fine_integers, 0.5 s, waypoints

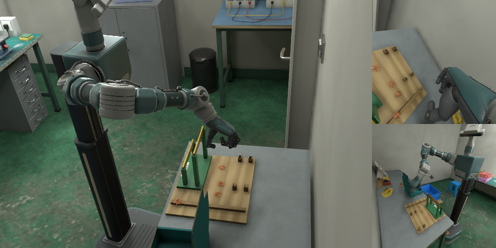R 546 -50 1028, -3 -26 -96, 89 43 -14, 29, tips 16 17 107, 16 77 107, 6 43 74, -10 41 66, -21 39 59. Base. Camera 956 -1072 1938, -38 72 -58, 91 40 -10
54638,-4964,102821,15782,25531,-3650,2862,1561,1662,10700,1611,7703,10747,609,4345,7390,-993,4075,6625,-2119,3948,5917,0,0,0

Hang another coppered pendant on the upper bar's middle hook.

54698,-2411,95958,22137,19580,-5967,2878,1558,1607,10707,1610,7678,10739,611,4353,7389,-997,4078,6584,-2089,3952,5919,0,2,0
